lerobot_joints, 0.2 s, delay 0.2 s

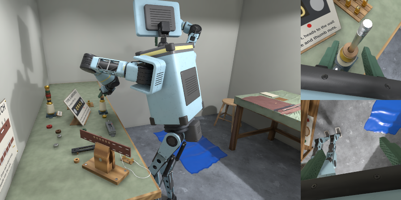R joints 20 131 20 96 135 -105 18, 326 -427 542, 0 0 -100, 0 -100 0, 110. L joints 114 18 -123 105 38 -61 -74, 561 62 150, 71 -7 -70, -10 -99 -1, 47. Torso joints 482. Base. Camera -532 1085 625, 50 -80 -33, -84 -54 2
{"right_j1.pos": 20.2, "right_j2.pos": 130.6, "right_j3.pos": 20.1, "right_j4.pos": 96.2, "right_j5.pos": 134.9, "right_j6.pos": -105.1, "right_j7.pos": 18.3, "right_grip.pos": 100, "left_j1.pos": 114.4, "left_j2.pos": 18.4, "left_j3.pos": -123.1, "left_j4.pos": 104.7, "left_j5.pos": 37.9, "left_j6.pos": -60.7, "left_j7.pos": -74.4, "left_grip.pos": 43, "t1.pos": 482.5, "forward.pos": 0.0, "left.pos": 0.0, "turn_left.pos": 0.0}

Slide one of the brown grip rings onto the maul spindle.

{"right_j1.pos": 20.2, "right_j2.pos": 130.6, "right_j3.pos": 20.1, "right_j4.pos": 96.2, "right_j5.pos": 134.9, "right_j6.pos": -105.1, "right_j7.pos": 18.3, "right_grip.pos": 100, "left_j1.pos": 116.3, "left_j2.pos": 20.1, "left_j3.pos": -122.2, "left_j4.pos": 111.7, "left_j5.pos": 38.5, "left_j6.pos": -66.6, "left_j7.pos": -70.9, "left_grip.pos": 43, "t1.pos": 482.5, "forward.pos": -0.2, "left.pos": 0.0, "turn_left.pos": 0.0}
